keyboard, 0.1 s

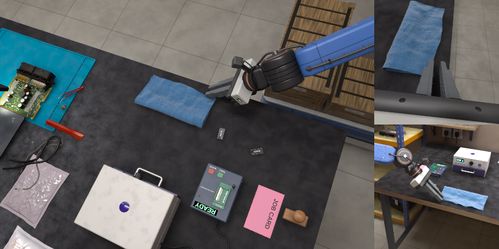R -33 892 446, -68 71 18, 37 12 92, 14. Camera 1694, -12 93 35, 99 13 0

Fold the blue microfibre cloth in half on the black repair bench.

> d9 r6 w2
